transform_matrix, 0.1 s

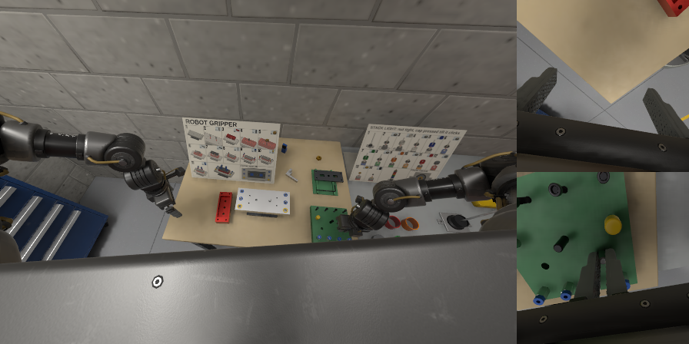R 261 -366 46, 0 0 -100, -16 -99 0, 9. L 384 306 152, 0 0 -100, -91 -43 0, 110. Base. Camera 117 -4 794, 51 -3 -86, -6 -100 0
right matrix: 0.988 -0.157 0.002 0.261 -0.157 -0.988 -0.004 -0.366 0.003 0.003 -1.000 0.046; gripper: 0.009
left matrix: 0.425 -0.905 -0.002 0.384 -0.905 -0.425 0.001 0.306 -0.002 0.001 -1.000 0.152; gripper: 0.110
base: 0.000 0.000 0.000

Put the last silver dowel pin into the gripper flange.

right gripper: 0.000
